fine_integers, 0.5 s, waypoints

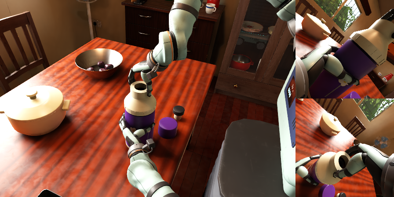R 452 -115 259, -1 0 -100, 95 -33 -1, 58, tips 13 3 105, 18 74 106, 3 73 106. L 447 -104 128, -4 -100 3, -100 4 0, 81, tips 14 11 102, 18 -98 98, 4 -99 101. Base. Camera 227 407 674, 28 -73 -63, -92 -38 4
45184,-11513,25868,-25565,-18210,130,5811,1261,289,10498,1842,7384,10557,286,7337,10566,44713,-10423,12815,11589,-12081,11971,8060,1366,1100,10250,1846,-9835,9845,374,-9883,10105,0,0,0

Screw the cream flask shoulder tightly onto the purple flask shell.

45166,-11194,25872,-30168,-8974,45,4551,1268,184,10497,1841,7494,10557,297,7447,10568,44737,-10328,12764,11625,-12043,11970,8060,1267,-3302,10151,1746,-7439,10450,314,-7881,10401,-9,-4,-1
